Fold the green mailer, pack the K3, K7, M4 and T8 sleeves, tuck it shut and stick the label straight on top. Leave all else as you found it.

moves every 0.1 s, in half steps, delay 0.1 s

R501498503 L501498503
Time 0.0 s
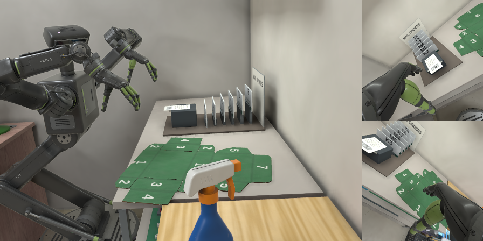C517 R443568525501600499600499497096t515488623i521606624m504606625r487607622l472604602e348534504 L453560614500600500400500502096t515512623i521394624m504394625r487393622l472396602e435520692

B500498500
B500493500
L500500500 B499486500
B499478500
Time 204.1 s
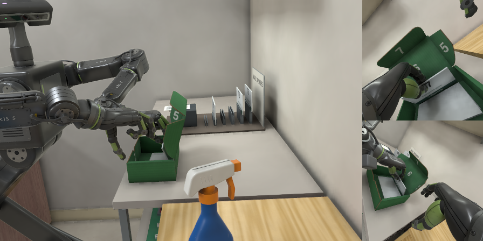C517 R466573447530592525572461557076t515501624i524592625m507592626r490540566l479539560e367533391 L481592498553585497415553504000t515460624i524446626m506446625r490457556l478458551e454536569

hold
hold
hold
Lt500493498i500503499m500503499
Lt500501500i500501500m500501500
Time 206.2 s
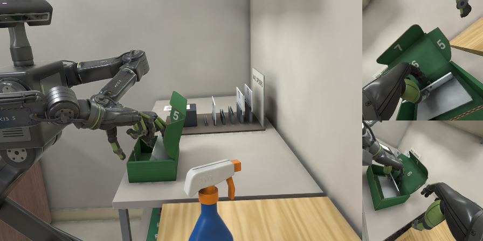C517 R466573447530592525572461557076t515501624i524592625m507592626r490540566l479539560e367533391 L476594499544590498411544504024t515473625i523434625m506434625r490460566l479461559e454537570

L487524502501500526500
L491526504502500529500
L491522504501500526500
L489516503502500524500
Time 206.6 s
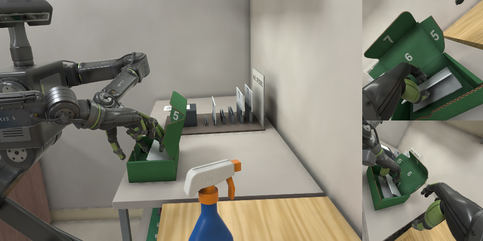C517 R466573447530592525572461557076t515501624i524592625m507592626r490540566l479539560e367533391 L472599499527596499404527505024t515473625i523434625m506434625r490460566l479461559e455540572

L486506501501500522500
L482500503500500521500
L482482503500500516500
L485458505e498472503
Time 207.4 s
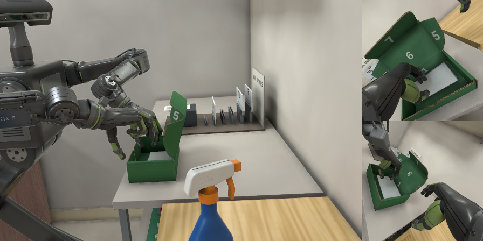C517 R466573447530592525572461557076t515501624i524592625m507592626r490540566l479539560e367533391 L467591500509600500401509504024t515473625i523434625m506434625r490460566l479461559e454535576

L498464515499500481500
L499482509
L498496503499500497500
hold
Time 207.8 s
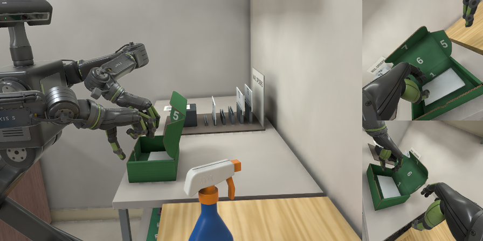C517 R466573447530592525572461557076t515501624i524592625m507592626r490540566l479539560e367533391 L467583503520598499402521505024t515473625i523434625m506434625r490460566l479461559e453530578

hold
L506488545501500503500t500497500i500501500m500501500
L511476589t501492498i500503499m500504499r500500499l500499499e491482592
L513470609501500503500t500497500i500501500m500501500r499500500l500500501e482480615
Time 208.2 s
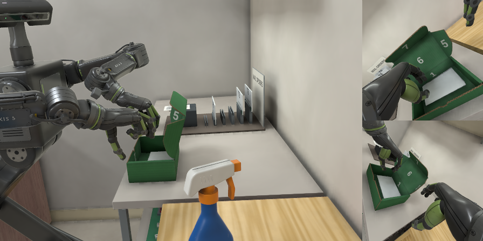C517 R466573446530592525572461557076t515501624i524592625m507592626r490540566l479539560e367533391 L467583506520598499402520505023t515472625i523434625m506434625r490460566l479461559e453530581

L511472608500500504500t501494499i500503500m500503499r500500499l500500499e473488614
L512472604t500501500i500499500m500501500r500500501l500500501e465494612
L518472601501500503500t500495498i500503499m500504499r500500499l500500499e456496608
L530474596t500501500i500501500m500500501r500500501l500500501e450502603
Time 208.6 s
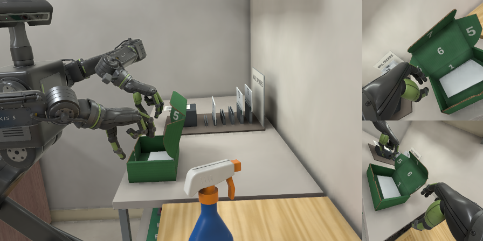C517 R466573447530592525572461557076t515501624i524592625m507592626r490540566l479539560e367533391 L470577529518598499402518504014t516466624i523437625m506437625r490460565l479461559e447527607

L546474592t500495499i500503499m500502499r500500499l500500499e447508592
L565478579499500497500t501491498i500505499m500503498r500500497l501500497e453512572
L579482567499500495500t501489497i499505499m500504498e465514549
L588484556500498493500t499507502i500498501m500498501r500500502l500500502e477512533
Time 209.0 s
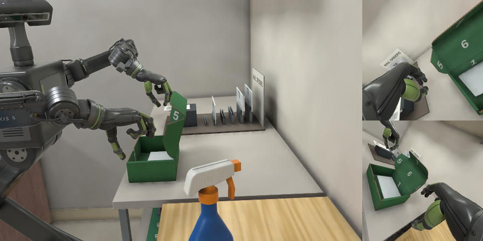C517 R466573447530592525572461557076t515501624i524592625m507592626r490540566l479539560e366533390 L479572548518598499402518505006t516461622i523440624m506440624r490460564l479461558e436529626

L591486550500498493500m500497502r500500502l500500503
L592484549500500493500t499510503r500500502l500500502
L592484549501500491500r500500501l500500501
L592484549501498491500
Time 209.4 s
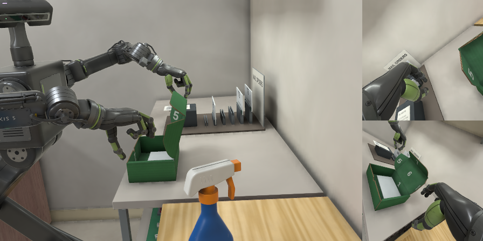C517 R466573447530592525572461557076t515501624i524592625m507592626r490540566l479539560e366533391 L499569559522598499402522504014t515467624i523438625m506438625r490460565l479461559e432531632

L592486549498498492500e504504498
L592484549498500492500e507500492
L592484549499500490500e511502488
L590484548501500491500
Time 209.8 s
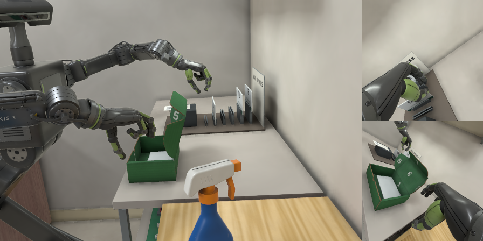C517 R466573447530592524572461557076t515501624i524592625m507592626r490540566l479539560e366533391 L519566571527596499404527504015t515468625i523438625m506438625r490460566l478461560e433533631

L591484546500500493500
L589490549500500493500
L585494554498498492500
L573504561
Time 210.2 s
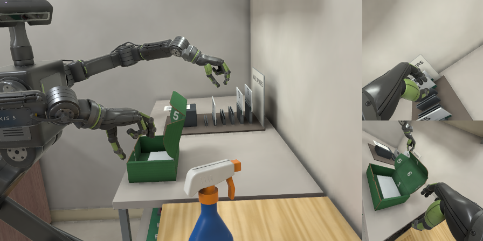C517 R466573447530592524572461557076t515501624i524592625m507592626r490540566l479539560e366533391 L539564581531595499405531504015t515468625i523438625m506438625r490460566l478461560e438534626

L561514566500500496500
L552522569
L544526567
L529532547
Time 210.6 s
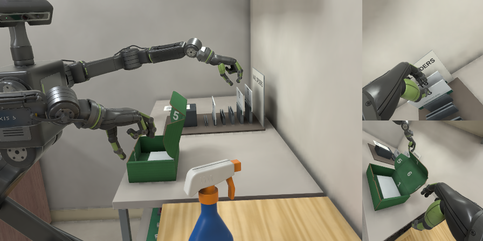C517 R466573447530592525572461557076t515501624i524592625m507592626r490540566l479539560e366532391 L553567596534594499406534503015t515468625i523438625m506438625r490460566l478461560e442538621

L515532522
L506520506
hold
hold
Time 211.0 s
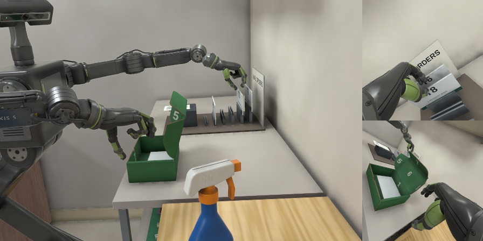C517 R466573447530592524572461557076t515501624i524592625m507592626r490540566l479539560e366532391 L558573602534594499406534504015t515468625i523438625m506438625r490460566l478461560e444542618

hold
L497506501e500496500
L499518502
L499522502
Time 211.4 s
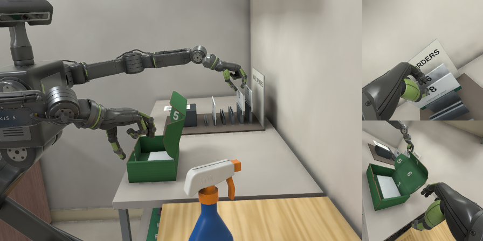C517 R466573447530592524572461557076t515501624i524592625m507592626r490540566l479539560e366532391 L558575602534594500406534504015t515468625i523438625m506438625r490460566l478461560e444542618

L497522501
L497518501
L497518501
L497512501
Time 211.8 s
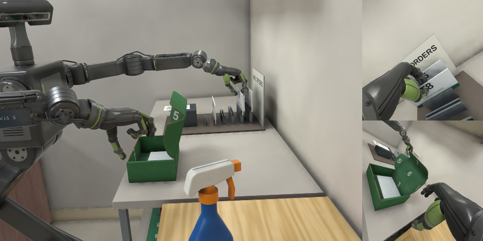C517 R466573447530592525572461557076t515501624i524592625m507592626r490540566l479539560e366533391 L558580602534594499406534503015t515468625i523438625m506438625r490460566l478461560e444544618

hold
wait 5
L498496499
hold
hold
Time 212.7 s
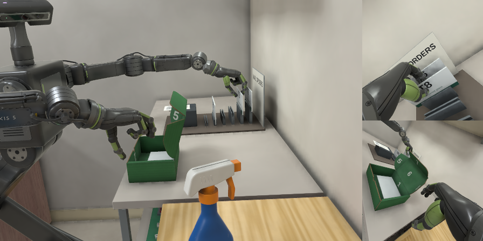C517 R466573447530592524572461557076t515501624i524592625m507592626r490540566l479539560e366533391 L558581602534594499406534503015t515468625i523438625m506438625r490460566l478461560e444544618

hold
Lt500494500i500504500m500504500
hold
Lt500494500i500504500m500505500
Lt500495500i500504500m500505500
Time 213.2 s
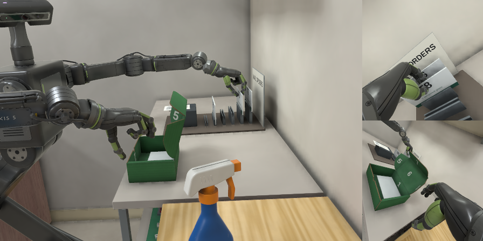C517 R466573447530592525572461557076t515501624i524592625m507592626r490540566l479539560e366533391 L558581602534594499406534503006t515463625i523442625m506442625r490460566l478461560e444544618

Lt500495500i500504500m500505500
Lt500499500i500504500m500501500
Lt500495498i500501499m500502499
Lt501489496i499503498m500504497r500500498l501499498
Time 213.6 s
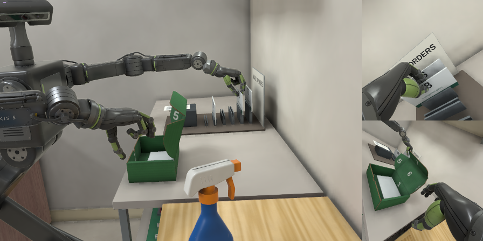C517 R466573447530592525572461557076t515501624i524592625m507592626r490540566l479539560e366533391 L558580602534594499406534503002t515462625i524444626m506444626r490460566l478461560e444544618

Lt502484494i499505498m499506497r500500497
Lt502484495i499506498m499507497r500500497l501500497
L497498501498500499500t501485495r500500497l501500497
Lr500500497
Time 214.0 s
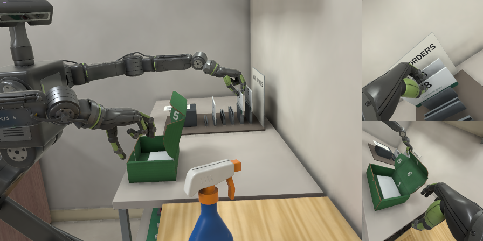C517 R466573447530592525572461557076t515501624i524592625m507592626r490540566l479539560e366533391 L558581602534594499406534503000t515459624i524444625m506444625r490460563l479461557e444544618

Li498507497m500508496r500500497l500500498
Lr500500497l500500498
hold
L497482501r500499497l500499498
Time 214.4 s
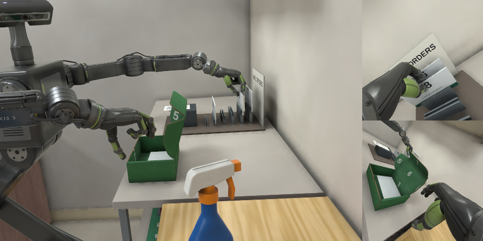C517 R466573447530592525572461557076t515501624i524592625m507592626r490540566l479539560e366533391 L558581602534594499406534503000t515459625i523444625m507444625r490460559l479460554e444544619

L497456501
L497432501
L494424499r499499499l500499499
L482422492
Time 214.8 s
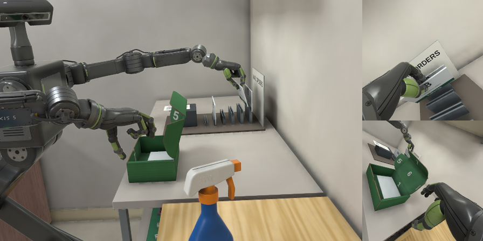C517 R466573447530592524572461557076t515501624i524592625m507592626r490540566l479539560e366533391 L558571602534594499406534503000t515459625i523445625m506445625r490459557l479459552e444541618

L463424481501500503500e479456520
L438444471m499506497r500498499l500499499
L419478465501500505500
L406504462500500507500
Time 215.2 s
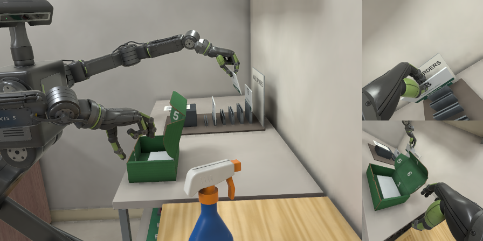C517 R466573447530592525572461557076t515501624i524592625m507592626r490540566l479539560e366533391 L548558597533594499406533503000t515459625i523445625m506445625r490458556l478458551e440533623

L405510461499502509500
L405512461499502509500
L406512459499500509500e464492535
L404510458499500509500
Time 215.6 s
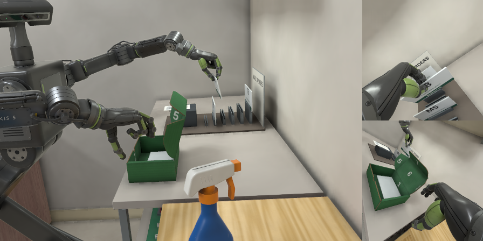C517 R466573447530592525572461557076t515501624i524592625m507592626r490540566l479539560e366533391 L528560588528596499404528504000t515459625i523445625m506445625r490457556l478458551e431533633

L404510458499500509500
L403512460500502507500
L405512461500502507500
L406510459499500509500
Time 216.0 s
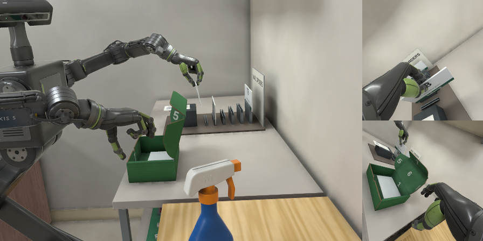C517 R466573447530592525572461557076t515501624i524592625m507592626r490540566l479539560e367533390 L508562578524597499403524504000t515459625i523445625m506445625r490457556l478458551e425532639

L406510459501500510500e491488504
L405512457501502510500e495486501
L406512455499502509500t501485494i500506498e500486496
L415510446500500504500
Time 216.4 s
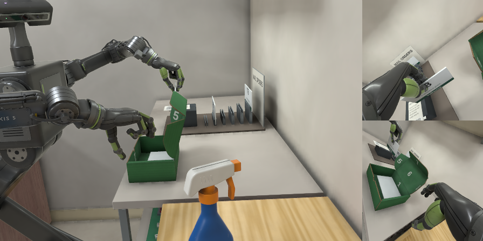C517 R466572447530592525572461557076t515501624i524592625m507592626r490540566l479539560e367533390 L488565569518598499402518504000t515459625i523445625m506445625r490457556l478458551e423530640

L426512432
L444510417499500497500
L464510407500500493500
L479508400499502490500e566474409
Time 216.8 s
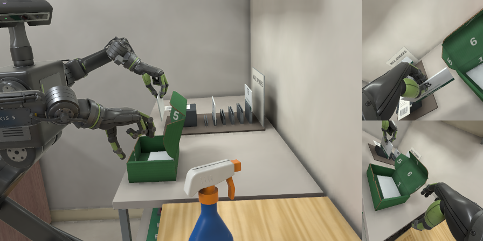C517 R466572447530592524572461557076t515501624i524592625m507592626r490540566l479539560e366533391 L474567553520598499402520504000t515459624i524445625m506445625r490457556l478458551e429526633

L487508398500502488500e564476394
L492506398500500488500e558482388
L494506399498500487500e549490383
L493508401498500487500e539494381
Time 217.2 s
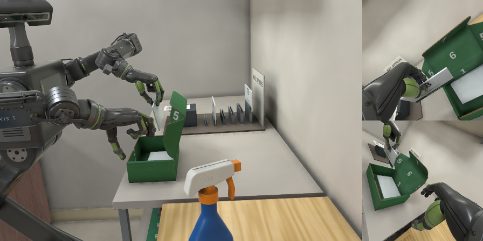C517 R466573447530592524572461557076t515501624i524592625m507592626r490540566l479539560e366533391 L473569530528596499404528504000t515459624i524445625m506445625r490457556l478458551e444522611

L491508400497500485500e530498381
L491508400497500485500e520502382
L493508401499500486500e511502386
L502524420499500486500
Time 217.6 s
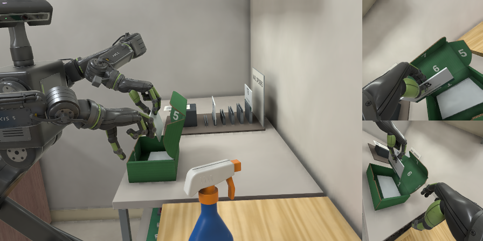C517 R466573447530592524572461557076t515501624i524592625m507592626r490540566l479539560e367533391 L472571508538592498408538504000t515459624i524445625m506445625r490457556l478458551e451521586

L516546452498500483500
L525562480498502483500
L526562494497502485500
L523556500497500489500
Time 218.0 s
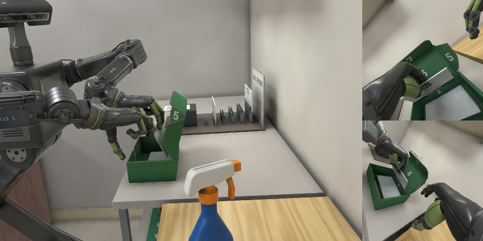C517 R466573447530592525572461557076t515501624i524592625m507592626r490540566l479539560e367533391 L476581498549587498413549504000t515459624i524445625m506445625r490457556l478458551e452527571

L520546502498500492500e507544492
L512530503e505538499
Le503526502
L499500502
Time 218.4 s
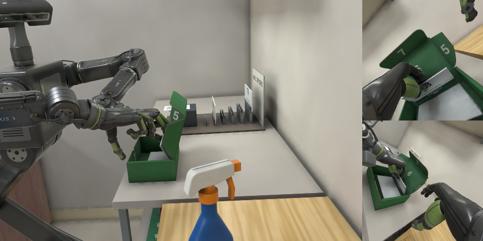C517 R466573447530592525572461557076t515501624i524592625m507592626r490540566l479539560e367533391 L480590498553585498415553504000t515459624i524445625m506445625r490457556l478458551e454535570

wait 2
Lt501492498i499503499m500503499
L498498503t501500500i500501500m500501500
Lt500502500i500498500m500498500
Lt500504500i500496500m500496500
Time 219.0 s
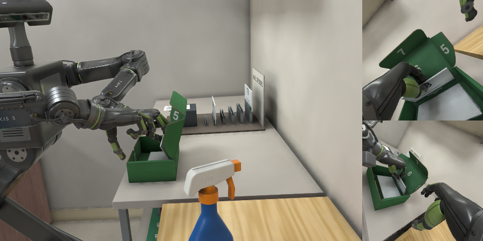C517 R466573447530592525572461557076t515501624i524592625m507592626r490540566l479539560e367533391 L480590498553585497415553504001t515461625i524445625m506445625r490457556l478458551e454537570

Lt500511499i501489500m500489500r500501502l500501501
Lt500511499i500489500m500490500r500503503l501502504
Li500495500m500494500r500501505l500501503
Lt500503500r500501503l501502505
